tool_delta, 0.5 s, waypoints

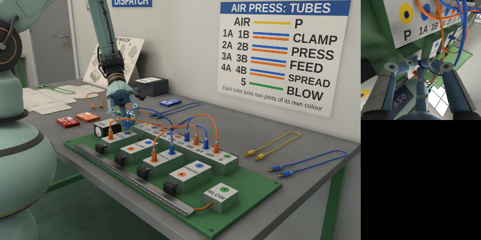R -167 340 917, 28 64 -72, 9 -76 -64, 8, tips 0 -16 147, 12 1 145, -8 4 144. Base. Camera 406, 0 34 94, 100 0 0

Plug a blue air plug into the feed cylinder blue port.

R498491507513498500492t500500500i485499493m514495492 B500500500
